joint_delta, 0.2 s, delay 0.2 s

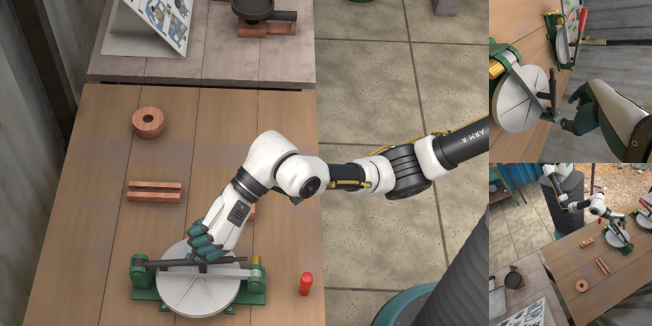R joints 35 20 95 33 -68 -71, 659 -335 159, 65 -37 -67, 52 85 4, 22, tips 15 21 124, 15 72 126, 6 43 74, -10 41 65, -21 39 59. Torso joints 329. Base. Camera 827 159 1148, -28 -51 -82, -89 46 1

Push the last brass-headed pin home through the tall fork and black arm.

R378548650325425759501t500500500i500500500m500501500r500499500l500500500 B500500500
